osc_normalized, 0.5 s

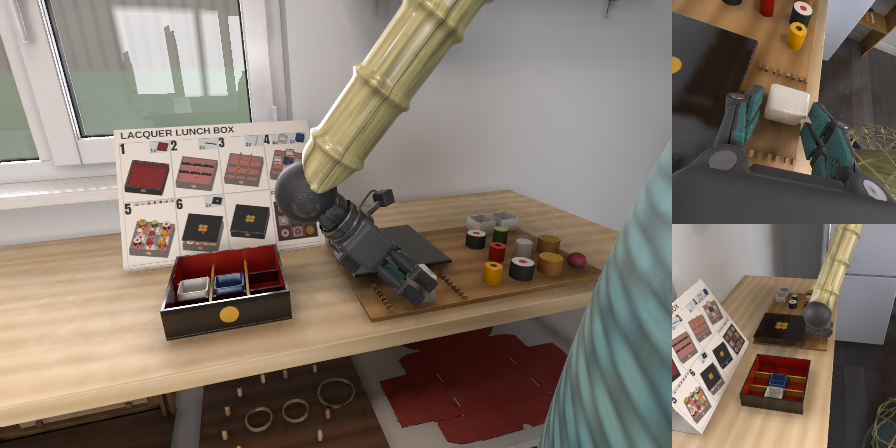R 555 59 47, 9 -70 -70, -99 -14 1, 60. Base. Camera 29 233 356, 93 -10 -36, -11 -99 -3

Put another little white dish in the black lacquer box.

[0.002, -0.031, 0.071, 0.297, 0.036, 0.001, -0.06, 0.000, 0.000, 0.000]
